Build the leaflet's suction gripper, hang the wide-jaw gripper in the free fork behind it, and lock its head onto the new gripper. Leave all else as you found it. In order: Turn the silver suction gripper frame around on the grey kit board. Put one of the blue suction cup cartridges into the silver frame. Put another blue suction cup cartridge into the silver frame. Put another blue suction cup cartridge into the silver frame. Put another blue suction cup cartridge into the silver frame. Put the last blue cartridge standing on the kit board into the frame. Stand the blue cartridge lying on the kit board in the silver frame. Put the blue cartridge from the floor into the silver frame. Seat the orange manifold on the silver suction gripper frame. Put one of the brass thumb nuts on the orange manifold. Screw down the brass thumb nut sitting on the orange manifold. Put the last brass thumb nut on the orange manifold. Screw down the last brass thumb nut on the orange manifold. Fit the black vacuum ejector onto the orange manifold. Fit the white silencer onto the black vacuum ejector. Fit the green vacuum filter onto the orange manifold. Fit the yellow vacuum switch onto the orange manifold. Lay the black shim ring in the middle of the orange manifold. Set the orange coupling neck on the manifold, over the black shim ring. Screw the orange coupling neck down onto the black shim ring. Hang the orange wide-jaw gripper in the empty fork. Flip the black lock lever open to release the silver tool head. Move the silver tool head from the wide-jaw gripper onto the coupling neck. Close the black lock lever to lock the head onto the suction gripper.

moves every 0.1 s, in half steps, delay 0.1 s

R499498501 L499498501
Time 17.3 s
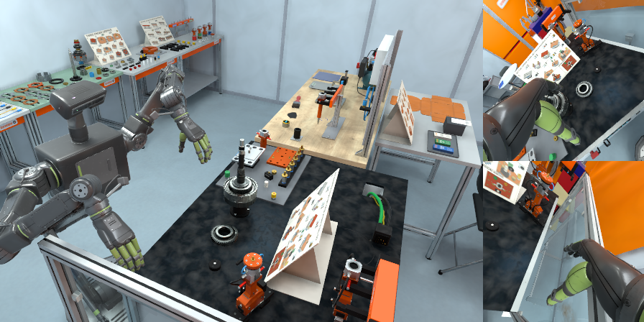C532 R423691421500600500580500440096t515488623i521606624m504606625r487607622l472604602e339681419 L457673526500600500421500561096t515512623i521394624m504394625r487393622l472396602e427629618

R499494501 L499494501
R499484501e500486500 L499484501e500486500
R499470501e500472500 L497470500e500470500
R499456501e500460500 L497458500e500460500
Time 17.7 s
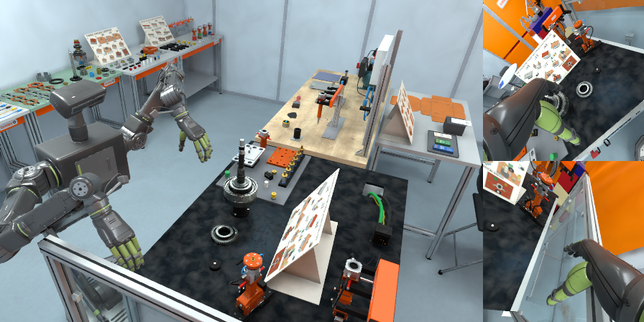C532 R423688421500600500580500440096t515488623i521606624m504606625r487607622l472604602e339680419 L458670526500600500421500561096t515512623i521394624m504394625r487393622l472396602e427628618

R497448500e501454501 L499450501e499458499
R497448500e501454501 L499448501e499458499
R497454503e501458501 L497454503e500458500
R497458503e500460500 L497458503e500458500
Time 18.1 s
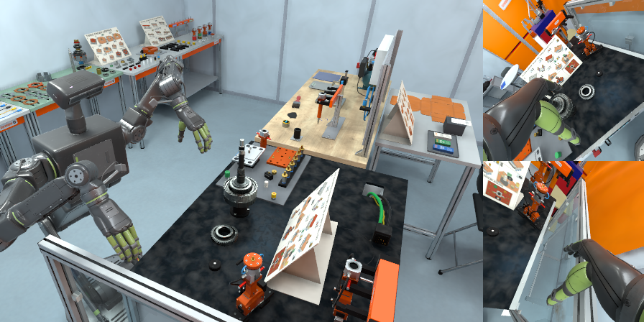C532 R423678421500600500580500440096t515488623i521606624m504606625r487607622l472604602e339670419 L457660526500600500421500561096t515512623i521394624m504394625r487393622l472396602e427619618

R499458501e500460500 L499458501e500458500
R499458501e500460500 L497458500e501460499
R499458501e500460500 L497458500e501460499
R499458501e500460500 L499458501e500460500
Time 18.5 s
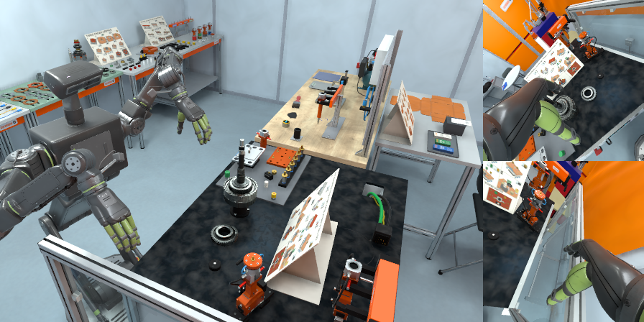C532 R423670421500600500580500440096t515488623i521606624m504606625r487607622l472604602e339661419 L457653526500600500421500561096t515512623i521394624m504394625r487393622l472396602e427610618

R499460501e500462500 L499460501e500460500
R499460501e500462500 L497460503e501460499
R499460501e500462500 L497460503e501460499
R499464501e499464499 L499464501e503460500
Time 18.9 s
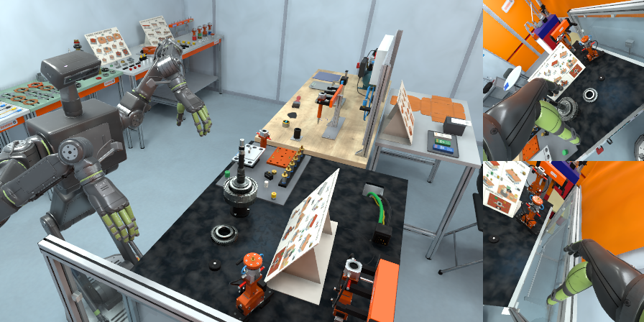C532 R423661421500600500580500440096t515488623i521606624m504606625r487607622l472604602e339653419 L457643526500600501421500561096t515512623i521394624m504394625r487393622l472396602e427601618

R496476501e496474499 L499476501e503468500
Le503484500
hold
R499496501
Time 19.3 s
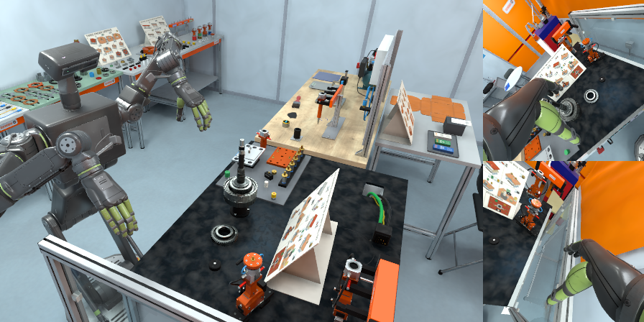C532 R423657421500600500580500440096t515488623i521606624m504606625r487607622l472604602e338647419 L458639526500600501421500561096t515512623i521394624m504394625r487393622l472396602e427595618

hold
hold
B500501500
B499509502
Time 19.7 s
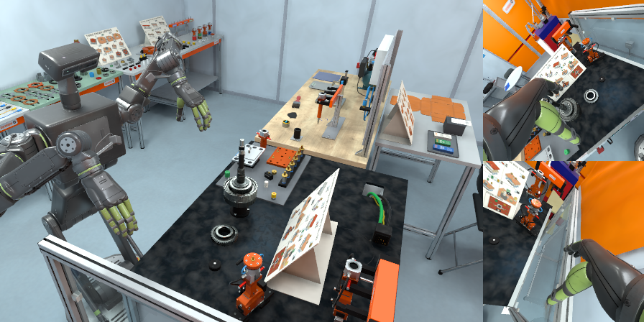C532 R423657421500600500580500440096t515488623i521606624m504606625r487607622l472604602e338647419 L458639526500600500421500561096t515512623i521394624m504394625r487393622l472396602e427595618

B498523504
B497537506
B496546508
B495548509
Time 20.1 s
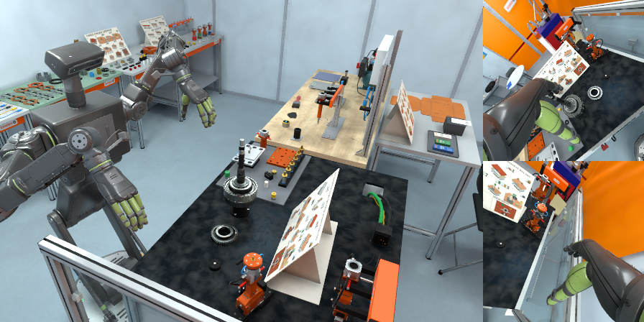C532 R430657430501600500581500441096t515488623i521606624m504606625r487607622l472604602e345647427 L463639536501600501420500560096t515512623i521394624m504394625r487393622l472396602e431595627

B496543508
B497533505
B498518503
B499506501
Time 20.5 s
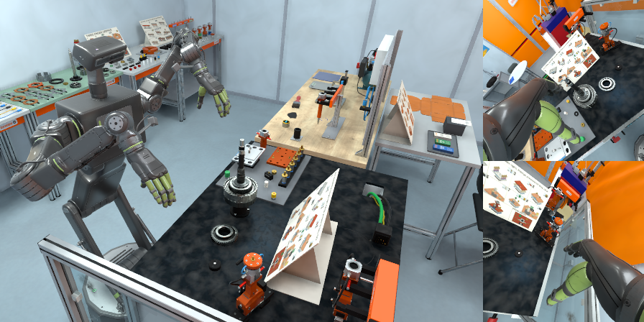C532 R443656450500600499582500443096t515488623i521606624m504606625r487607622l472604602e357647442 L474639556500600500419500558096t515512623i521394624m504394625r487393622l472396602e439595644

B501504501
B501509501
B501516503
B500522504
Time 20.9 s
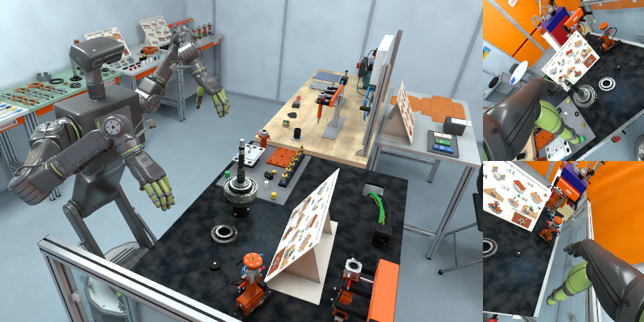C532 R443657448501600501582500443096t515488623i521606624m504606625r487607622l472604602e359647445 L473639555501600501418500558096t515512623i521394624m504394625r487393622l472396602e441595647

B501528505
B501533506
L494496497 B501538507
B501541507
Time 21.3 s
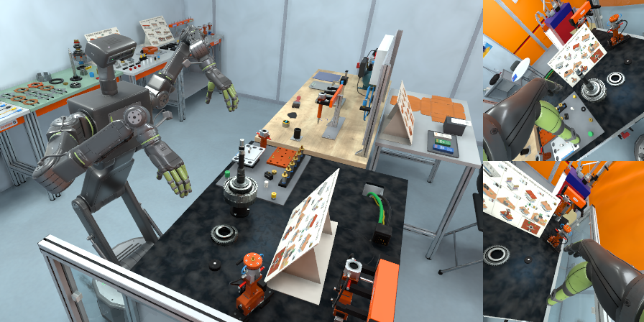C532 R454657463500600500583500445096t515488623i521606624m504606625r487607622l472604602e368647454 L483639570500600500417500556096t515512623i521394624m504394625r487393622l472396602e446595658

B501545508
B501550509
B501554510
B502557510
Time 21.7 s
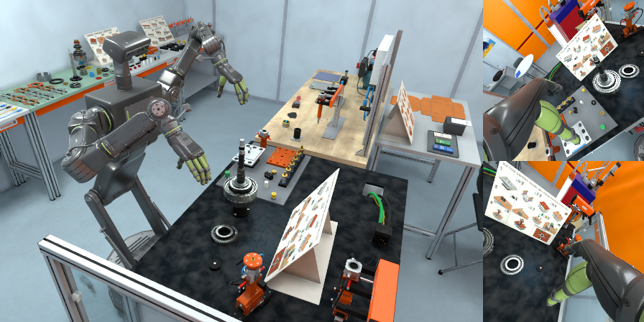C532 R468657480500600500584500446096t515488623i521606624m504606625r487607622l472604602e382647470 L494639588500600501416500554096t515512623i521394624m504394625r487393622l472396602e456595675

B502559511
B501561511
B501563511
B501564511
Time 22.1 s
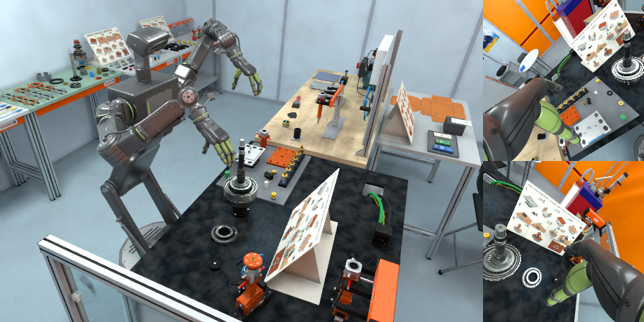C532 R486657505500600500586500449096t515488623i521606624m504606625r487607622l472604602e400647491 L509639614500600501414500551096t515512623i521394624m504394625r487393622l472396602e467595699

B502565512
B502566512
B501565512
B501565512
